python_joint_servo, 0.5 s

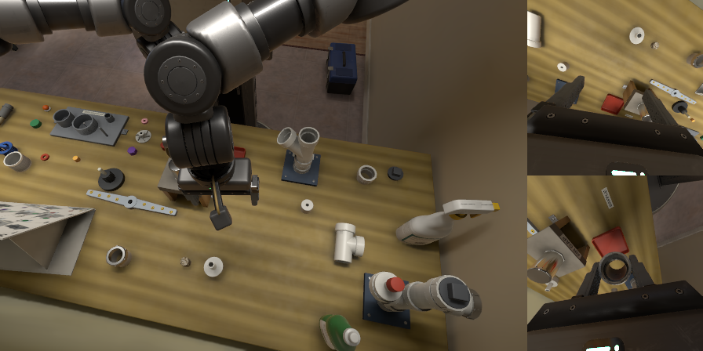R joints 110 1 -94 133 -67 4 -26, 319 15 172, 3 18 -98, -94 34 3, 49. L joints 121 8 -118 88 -68 32 -9, 552 94 231, 0 0 -100, 3 -100 0, 104. Torso joints 654. Base. Camera 746 180 723, -45 -2 -89, -4 100 -1
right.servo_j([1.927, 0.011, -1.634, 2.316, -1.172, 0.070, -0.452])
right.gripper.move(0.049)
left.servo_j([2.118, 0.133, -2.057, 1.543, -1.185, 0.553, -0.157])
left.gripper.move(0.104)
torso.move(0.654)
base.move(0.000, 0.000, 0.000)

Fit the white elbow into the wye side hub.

right.servo_j([1.921, 0.021, -1.609, 2.303, -1.142, 0.026, -0.082])
right.gripper.move(0.037)
base.move(0.000, 0.000, 0.001)
